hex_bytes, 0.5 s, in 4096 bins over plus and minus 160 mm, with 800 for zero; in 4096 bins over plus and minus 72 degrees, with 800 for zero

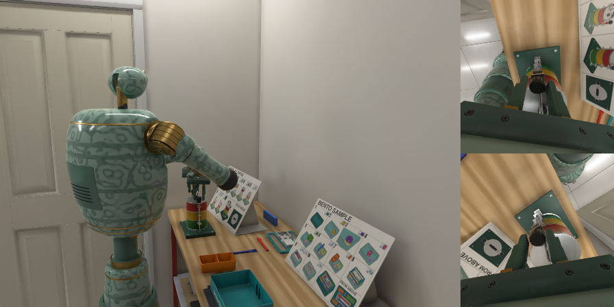R -153 495 1563, 0 100 0, -100 0 6, 31. L -195 495 1692, 0 100 0, 100 0 -6, 32. Base. Camera 1539, 0 17 98, 100 0 0

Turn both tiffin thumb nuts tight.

8007FD7FF7FD7FE1C2B758047FD7FF8008001C9B64800800800
